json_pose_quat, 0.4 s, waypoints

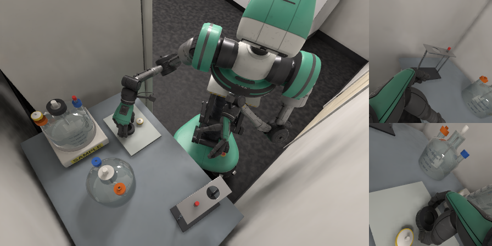R 394 -442 34, 0 0 -100, 100 -3 0, 67, tips 15 6 125, 24 88 125, 7 88 125, -10 40 66, -21 39 59. L 410 -92 151, 53 -70 -48, -76 -64 9, 96, tips 15 12 123, 21 -106 124, 4 -106 125, -13 -107 122, -28 -104 102. Base. Camera 810 -165 893, -53 -3 -85, -27 95 13
{"right": {"position": [0.394, -0.442, 0.034], "rotation": [0.000, 0.717, 0.697, -0.001], "gripper": 0.067, "thumb": [0.015, 0.006, 0.125], "index": [0.024, 0.088, 0.125], "middle": [0.007, 0.088, 0.125], "ring": [-0.010, 0.040, 0.066], "little": [-0.021, 0.039, 0.059]}, "left": {"position": [0.410, -0.092, 0.151], "rotation": [0.249, 0.789, -0.344, 0.445], "gripper": 0.096, "thumb": [0.015, 0.012, 0.123], "index": [0.021, -0.106, 0.124], "middle": [0.004, -0.106, 0.125], "ring": [-0.013, -0.107, 0.122], "little": [-0.028, -0.104, 0.102]}, "base": [0.000, 0.000, 0.000]}

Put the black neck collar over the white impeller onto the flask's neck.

{"right": {"position": [0.395, -0.442, 0.032], "rotation": [0.001, 0.717, 0.697, -0.001], "gripper": 0.065, "thumb": [0.015, 0.007, 0.125], "index": [0.024, 0.084, 0.126], "middle": [0.006, 0.085, 0.126], "ring": [-0.010, 0.041, 0.066]}}
